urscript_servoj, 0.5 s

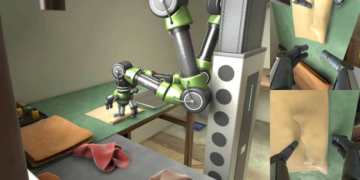R joints -54 9 91 -33 -76 -125, 412 133 18, 0 -1 -100, -100 1 0, 92, tips 0 -55 145, 12 54 147, -12 54 147. L joints 15 -25 134 0 -111 -15, 367 273 85, 62 -1 -79, -79 0 -62, 36, tips 0 27 145, 12 -26 146, -12 -26 146. Torso joints 602. Base. Camera -468 974 534, 66 -68 -30, -72 -69 -1
servoj([-0.9389, 0.1597, 1.5837, -0.5725, -1.3330, -2.1770]) # right
rq_move(70) # right
set_thumb([0.000, -0.055, 0.145]) # right
set_index([0.012, 0.054, 0.147]) # right
set_middle([-0.012, 0.054, 0.147]) # right
servoj([0.2558, -0.4418, 2.3449, -0.0015, -1.9345, -0.2609]) # left
rq_move(183) # left
set_thumb([0.000, 0.027, 0.145]) # left
set_index([0.012, -0.026, 0.146]) # left
set_middle([-0.012, -0.026, 0.146]) # left
set_torso([0.602])
set_base([0.000, 0.000, 0.0000])

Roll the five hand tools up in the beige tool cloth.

servoj([-0.9385, 0.1600, 1.5798, -0.5729, -1.3291, -2.1747]) # right
rq_move(94) # right
set_thumb([0.000, -0.048, 0.145]) # right
set_index([0.012, 0.048, 0.147]) # right
set_middle([-0.012, 0.047, 0.147]) # right
rq_move(182) # left
set_base([0.000, 0.000, -0.0001])
